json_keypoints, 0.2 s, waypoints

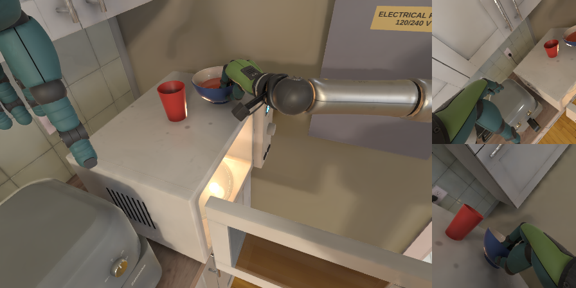R 739 185 304, 69 10 -72, 71 14 69, 4, tips 16 26 125, 22 47 125, 5 45 121, -13 47 122, -27 51 110. L 433 493 502, 0 0 -100, -91 -42 0, 96, tips 15 12 123, 21 -106 124, 4 -106 125, -13 -107 122, -28 -104 102. Camera 200 422 630, 71 -26 -65, -41 -91 -8
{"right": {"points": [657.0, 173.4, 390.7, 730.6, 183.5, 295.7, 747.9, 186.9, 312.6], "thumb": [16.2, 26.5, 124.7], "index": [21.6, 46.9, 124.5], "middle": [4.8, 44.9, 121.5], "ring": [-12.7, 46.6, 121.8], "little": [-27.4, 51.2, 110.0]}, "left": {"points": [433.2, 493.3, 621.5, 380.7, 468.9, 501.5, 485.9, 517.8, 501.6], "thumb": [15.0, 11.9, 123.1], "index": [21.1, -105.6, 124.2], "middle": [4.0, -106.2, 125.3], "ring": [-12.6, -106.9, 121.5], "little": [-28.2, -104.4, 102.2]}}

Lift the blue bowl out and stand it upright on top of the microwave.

{"right": {"points": [655.7, 172.6, 387.9, 732.0, 182.8, 295.3, 746.1, 185.6, 309.4], "thumb": [14.8, 62.5, 110.7], "index": [18.2, 29.5, 115.7], "middle": [4.8, 45.4, 121.5], "little": [-27.2, 47.9, 108.8]}, "left": {"points": [432.6, 493.2, 621.8, 380.1, 468.8, 501.7, 485.3, 517.6, 501.8]}}
